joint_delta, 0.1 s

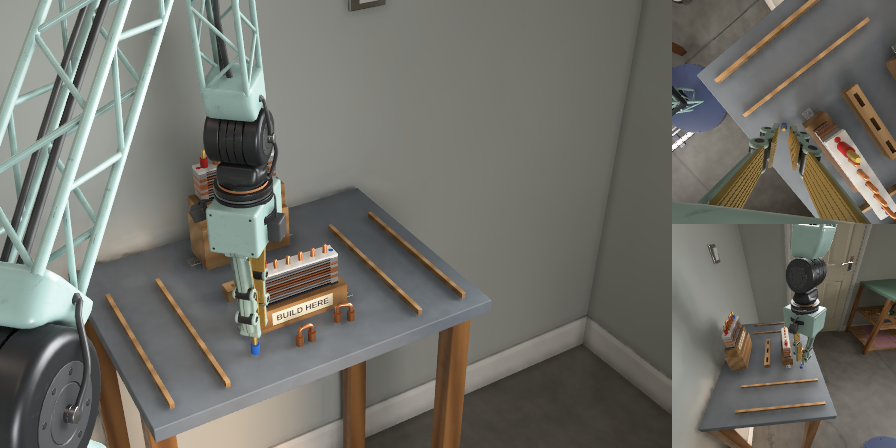R joints 43 49 123 -1 9 92, 490 -433 873, 0 0 -100, 71 -71 0, 20. Torso joints 245. Base. Camera -597 18 1795, 74 -41 -53, -49 -87 -1

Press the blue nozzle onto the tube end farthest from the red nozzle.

R500502499503500497500 B500500500
